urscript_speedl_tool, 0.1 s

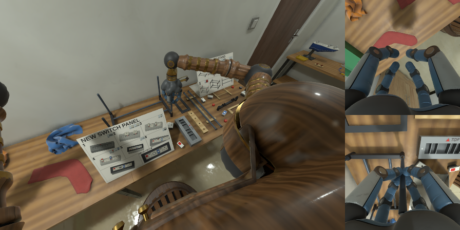R -6 566 572, -1 100 -2, -29 -2 -96, 6, tips 0 -12 179, 13 0 178, 0 14 180, -13 0 179. L -812 387 -22, 0 100 0, 85 0 53, 30, tips 0 25 179, 25 0 179, 0 -25 179, -25 0 179. Base. Head -32 51. Camera 1536, 0 78 62, 100 0 0

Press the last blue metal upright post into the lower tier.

speedl(in_tool([-0.001, -0.001, 0.019, 0.00, 0.00, 0.00]), a=5) # right
rq_move(255) # right
set_thumb([0.000, 0.000, 0.000]) # right
set_index([0.000, 0.000, 0.000]) # right
set_middle([0.000, 0.000, 0.000]) # right
set_ring([0.000, 0.000, 0.000]) # right
speedl(in_tool([0.000, 0.000, 0.000, 0.00, 0.00, 0.00]), a=5) # left
rq_move(216) # left
set_thumb([0.000, 0.000, 0.000]) # left
set_index([0.000, 0.000, 0.000]) # left
set_middle([0.000, 0.000, 0.000]) # left
set_ring([0.000, 0.000, 0.000]) # left
set_base([0.000, 0.000, 0.00])
set_head([0.00, 0.00])
